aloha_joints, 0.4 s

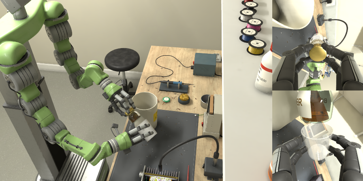R joints 28 1 31 78 104 -87 -13, 640 -225 149, 74 67 -7, 38 -33 86, 58, tips 18 -37 147, 18 38 146, -18 36 146, -18 -35 146. L joints -41 -2 50 90 144 92 -21, 550 -165 210, 74 -45 -50, 42 -26 87, 18, tips 21 16 144, 18 -18 145, -18 -19 144, -18 20 145. Torso joints 708. Camera 829 -1018 1119, -20 72 -66, 97 22 -6
[-0.721, -0.043, 0.871, 1.567, 2.508, 1.614, -0.365, 0.15, 0.021, 0.016, 0.144, 0.018, -0.018, 0.145, -0.018, -0.019, 0.144, -0.018, 0.020, 0.145, 0.482, 0.017, 0.535, 1.365, 1.817, -1.510, -0.222, 0.46, 0.018, -0.037, 0.147, 0.018, 0.038, 0.146, -0.018, 0.036, 0.146, -0.018, -0.035, 0.146, 0.708]

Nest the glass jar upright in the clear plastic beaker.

[-0.715, -0.003, 0.840, 1.526, 2.529, 1.572, -0.347, 0.03, 0.019, -0.006, 0.134, 0.016, 0.015, 0.127, -0.019, 0.016, 0.125, -0.019, -0.017, 0.126, 0.482, 0.017, 0.535, 1.365, 1.817, -1.510, -0.222, 0.34, 0.018, -0.025, 0.144, 0.018, 0.019, 0.143, -0.018, 0.018, 0.143, -0.018, -0.019, 0.143, 0.708]
